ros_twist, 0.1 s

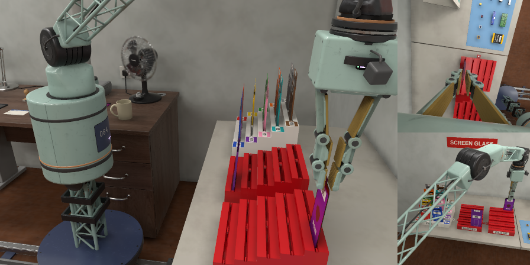R 870 -605 231, -5 0 -100, -100 -1 5, 12. Base. Camera 731 -1137 535, -16 90 -40, 99 17 0

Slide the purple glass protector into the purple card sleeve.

twist: {linear: {x: 0.000, y: 0.000, z: 0.000}, angular: {x: 0.00, y: 0.00, z: 0.00}}
gripper: {position: 0.000}
cmd_vel: {linear: {x: 0.000, y: 0.000}, angular: {z: 0.00}}
